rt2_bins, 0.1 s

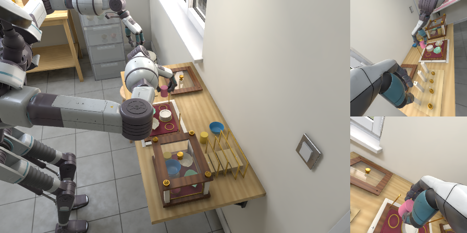R 714 84 170, 1 1 -100, 99 -12 1, 32, tips 21 31 153, 34 84 155, 8 84 154. L 620 461 236, 0 -1 -100, -71 70 -1, 17, tips 21 -39 154, 34 -76 155, 9 -76 155. Base. Camera 479 -1037 1067, 19 69 -70, 97 -25 1

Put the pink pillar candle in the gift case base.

0 127 128 112 128 128 121 217 128 128 128 128 128 128 128 128 128 128 128 128 128 128 128 218 128 128 128 128 128 128 128 128 128 128 128 128
